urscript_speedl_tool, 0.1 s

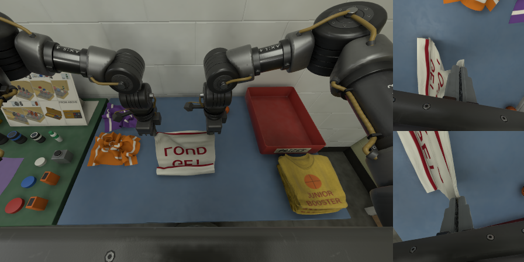R 56 515 369, 0 100 10, -3 -10 99, 3. L -169 514 363, -1 99 11, 0 -11 99, 2. Base. Head 0 54. Camera 1506, 0 81 58, 100 0 0

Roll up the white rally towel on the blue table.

speedl(in_tool([0.021, 0.141, -0.140, -0.14, 0.00, -0.01]), a=5) # right
rq_move(243) # right
speedl(in_tool([0.031, 0.142, -0.137, -0.13, 0.02, -0.05]), a=5) # left
rq_move(251) # left
set_base([0.000, 0.000, 0.00])
set_head([0.00, 0.00])
